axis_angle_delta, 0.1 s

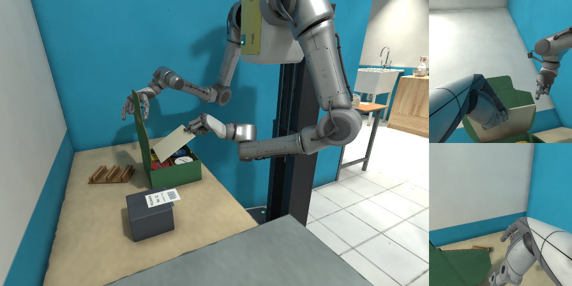R 600 -72 206, 20 58 -79, 95 -32 0, 49, tips 11 6 134, 16 96 135, 7 47 80, -11 43 71. L 391 74 177, 88 -31 -37, -45 -23 -86, 0, tips 17 -39 134, 18 -53 135, 7 -48 68, -11 -47 60. Base. Camera 454 915 467, -18 -91 -38, -98 21 -2

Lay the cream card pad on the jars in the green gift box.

right position: 0.0 0.0 0.0; gripper: 5.0; thumb: 0.0 0.0 0.0; index: 0.0 0.1 0.0; middle: 0.0 0.0 0.0; ring: 0.0 0.0 0.0
left position: 0.3 0.1 -0.3; rotation: -0.06 -1.00 -0.03 0.2; thumb: 0.2 -1.6 -0.6; index: 0.2 1.0 -0.4; middle: 0.0 0.0 0.0; ring: 0.0 0.0 0.0
base: 0.0 0.0 0.0
